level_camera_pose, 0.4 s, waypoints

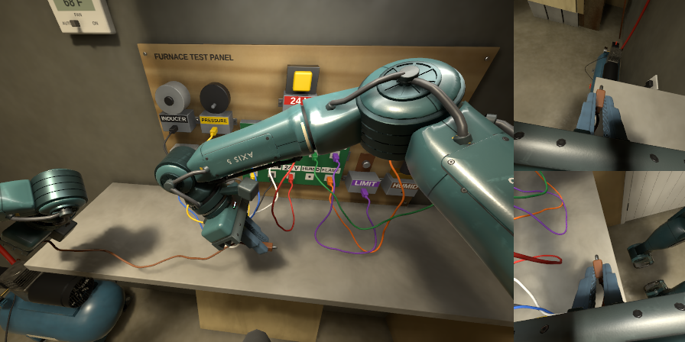R 8 353 250, 61 79 -8, -13 0 -99, 12. L -467 370 273, -71 70 8, 12 0 99, 12. Base. Head 0 35. Camera 478, 0 58 81, 100 0 0
R502588313561579492487500401012 L383593318429570508512500599012 B500500500 E500500

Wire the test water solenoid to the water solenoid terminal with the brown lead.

R507560313562578492487500401000 L413590312430570512518500598000
